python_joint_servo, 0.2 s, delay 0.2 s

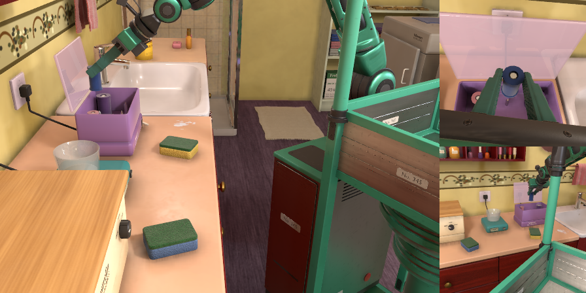R joints -86 24 -28 100 1 9 -166, 637 620 212, 48 59 -64, 77 -63 0, 35. Camera -490 962 530, 75 -50 -43, -55 -83 2
arm.servo_j([-1.507, 0.422, -0.487, 1.753, 0.014, 0.151, -2.893])
arm.gripper.move(0.035)

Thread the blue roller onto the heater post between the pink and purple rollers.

arm.servo_j([-1.496, 0.462, -0.475, 1.800, 0.011, 0.068, -2.878])
arm.gripper.move(0.029)
